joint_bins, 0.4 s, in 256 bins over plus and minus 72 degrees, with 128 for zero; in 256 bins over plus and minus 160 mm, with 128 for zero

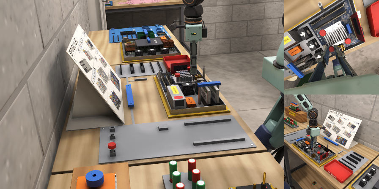R joints 16 17 -21 127 10 37 -31, 334 -211 77, 0 0 -100, -21 -98 0, 20. Torso joints 369. Base. Camera 637 1000 511, -7 -92 -40, -99 10 -6

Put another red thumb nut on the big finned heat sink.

113 130 110 128 139 129 207 23 128 128 128 128
